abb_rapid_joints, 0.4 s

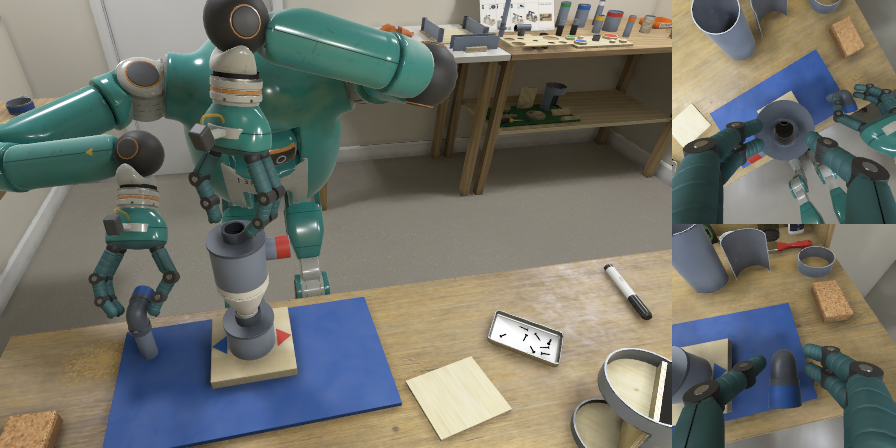R joints 87 69 -49 132 45 -94 172, 549 -194 112, 67 -7 -74, -9 -100 0, 39, tips 0 -28 145, 12 28 146, -12 28 146. L joints 133 40 -64 80 -87 98 -48, 561 -25 272, 24 -12 -96, -49 -87 -2, 44, tips 0 31 145, 12 -31 147, -12 -29 146. Torso joints 350. Base. Camera 1040 42 612, -79 11 -60, 13 99 1
T_ROB_R: MoveAbsJ [86.9,69.5,-49.1,132.4,45.4,-94.2,171.8], vmax, fine, tool0;
T_ROB_R: g_MoveTo 39.5;
T_ROB_R: Set_thumb [0.0,-28.1,145.2];
T_ROB_R: Set_index [11.5,28.4,146.4];
T_ROB_R: Set_middle [-11.5,28.4,146.2];
T_ROB_L: MoveAbsJ [132.7,39.7,-63.7,80.0,-87.2,98.1,-48.2], vmax, fine, tool0;
T_ROB_L: g_MoveTo 44.0;
T_ROB_L: Set_thumb [0.0,31.2,144.9];
T_ROB_L: Set_index [11.5,-30.6,147.0];
T_ROB_L: Set_middle [-11.5,-29.3,145.9];
Set_torso [349.5];
Set_base [0.0,0.0,0.0];

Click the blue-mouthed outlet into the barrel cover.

T_ROB_R: MoveAbsJ [86.0,69.2,-49.5,132.4,44.3,-93.8,172.0], vmax, fine, tool0;
T_ROB_R: g_MoveTo 29.6;
T_ROB_R: Set_thumb [0.0,-22.4,144.9];
T_ROB_R: Set_index [11.5,23.1,146.3];
T_ROB_R: Set_middle [-11.5,23.1,146.1];
T_ROB_L: MoveAbsJ [135.4,47.4,-60.3,99.1,-89.1,97.2,-30.9], vmax, fine, tool0;
T_ROB_L: g_MoveTo 46.0;
T_ROB_L: Set_thumb [0.0,32.3,145.9];
T_ROB_L: Set_index [11.5,-31.7,146.9];
T_ROB_L: Set_middle [-11.5,-30.7,146.2];
